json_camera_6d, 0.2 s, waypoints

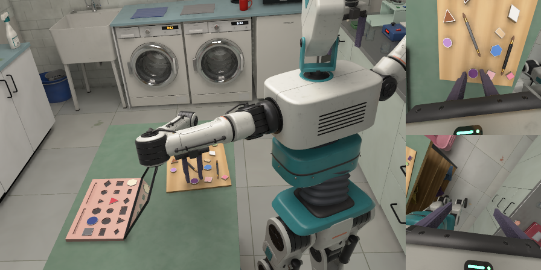R 551 -344 1476, 8 83 55, 92 -27 27, 128. L -34 163 1449, 8 83 55, 94 -24 22, 40. Base. Camera 963, -8 -83 -55
{"right": {"position": [0.551, -0.344, 1.476], "rotation": [-0.371, -0.486, 0.791, 0.925, -0.269, 0.269], "gripper": 0.128}, "left": {"position": [-0.034, 0.163, 1.449], "rotation": [-0.318, -0.503, 0.804, 0.944, -0.242, 0.223], "gripper": 0.040}, "base": [0.000, 0.000, 0.000]}

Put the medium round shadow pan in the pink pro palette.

{"right": {"position": [0.551, -0.344, 1.476], "rotation": [-0.371, -0.486, 0.791, 0.925, -0.269, 0.269], "gripper": 0.128}, "left": {"position": [-0.033, 0.169, 1.453], "rotation": [-0.318, -0.503, 0.803, 0.944, -0.242, 0.223], "gripper": 0.040}, "base": [0.000, 0.000, 0.000]}
